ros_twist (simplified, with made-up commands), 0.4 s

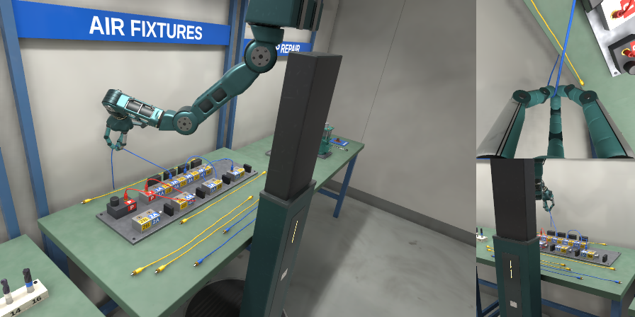R 569 228 214, 25 5 -97, -41 91 -7, 3, tips 0 -10 152, 8 5 153, -9 5 153. Base. Camera -463 875 730, 50 -76 -41, -80 -59 12

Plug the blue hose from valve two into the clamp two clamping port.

twist: {linear: {x: 0.000, y: 0.000, z: 0.000}, angular: {x: 0.00, y: 0.00, z: 0.00}}
gripper: {position: 0.001}
thumb: {thumb_x: 0.000, thumb_y: 0.000, thumb_z: 0.000}
index: {index_x: 0.000, index_y: 0.000, index_z: 0.000}
middle: {middle_x: 0.000, middle_y: 0.000, middle_z: 0.000}
cmd_vel: {linear: {x: 0.000, y: 0.000}, angular: {z: 0.000}}
